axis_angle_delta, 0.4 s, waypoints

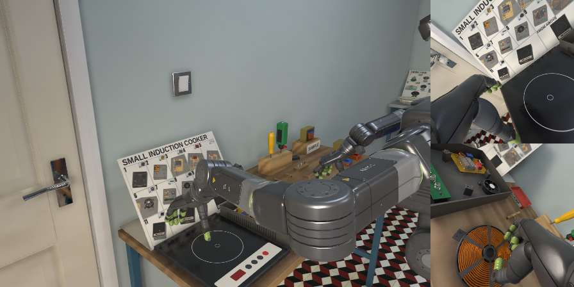R 390 -182 69, 0 -1 -100, 85 52 0, 25, tips 16 19 106, 16 75 107, 6 44 74, -10 40 66, -21 39 60. L 453 470 134, 1 0 -100, -100 -1 -1, 96, tips 15 12 123, 21 -106 124, 4 -106 125, -13 -107 122, -28 -104 102. Base. Camera -135 940 627, 69 -65 -32, -69 -72 -2

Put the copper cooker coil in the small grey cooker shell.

right position: 0.0 0.0 -4.9; rotation: 0.67 0.00 -0.74 0.7; gripper: 2.6; thumb: 0.0 0.0 0.0; index: 0.0 0.0 0.0; middle: 0.0 -0.1 0.0; ring: 0.0 0.0 0.0; little: 0.1 0.0 0.0
left position: 0.0 0.0 0.0
base: 0.0 0.0 0.0
